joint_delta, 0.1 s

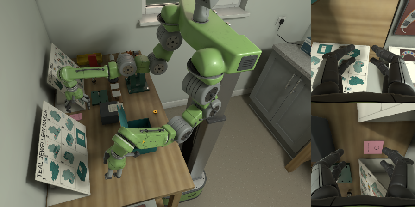R joints 0 21 63 12 40 -119 40, 619 -195 951, -2 0 -100, 100 0 -2, 92, tips 18 -54 147, 18 54 147, -18 54 146, -18 -54 146. L joints 22 -27 82 72 75 -147 -46, 484 293 1049, 30 -14 -94, 5 99 -13, 39, tips 18 27 147, 18 -27 146, -18 -28 147, -18 27 146. Torso joints 764. Base. Camera 442 738 1893, -21 -66 -72, -96 27 4

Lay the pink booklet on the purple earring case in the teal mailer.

R499598349501450592451501t500500500i500501500m500501500r500500500 L501497503501502498501499i500500500m500500500r500500500 B500500500
